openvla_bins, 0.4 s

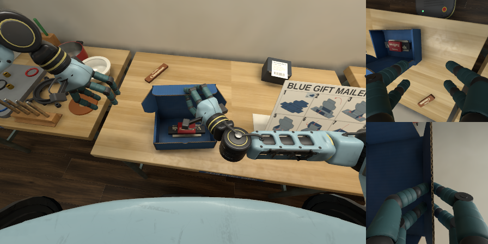R 28 -98 505, -44 -70 56, 1 -63 -78, 0, tips 19 -3 128, 19 9 131, -19 7 130, -19 -6 130. L -238 -70 473, 34 46 82, -94 18 29, 58, tips 18 37 131, 19 -37 131, -19 -37 131, -19 37 131. Base. Head 0 60. Camera 631, 0 -49 -87

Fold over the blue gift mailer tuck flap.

127 134 144 220 125 130 0 128 128 128 128 128 128 128 128 128 128 128 128 128 128 128 128 128 128 132 128 128 128 128 128 128 128 128 128 128 128 128 128 128 128 128 128
